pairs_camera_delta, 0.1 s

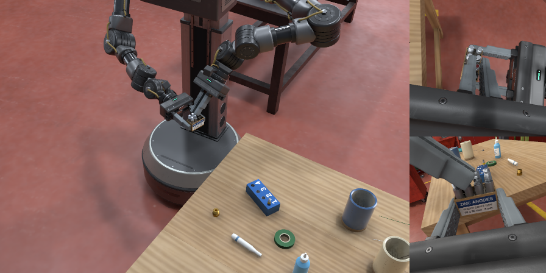R -34 -47 1457, 66 58 -48, -75 44 -50, 53. L -28 -85 1431, -53 84 16, -66 -52 54, 7. Camera 1057, 1 -73 -68

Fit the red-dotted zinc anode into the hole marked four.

R: position x=+0 y=-1 z=+0 rotation rx=-0.1 ry=+0.0 rz=-0.1 grip=-5 | L: position x=+0 y=+0 z=+0 rotation rx=-0.1 ry=+0.0 rz=-0.1 grip=+1
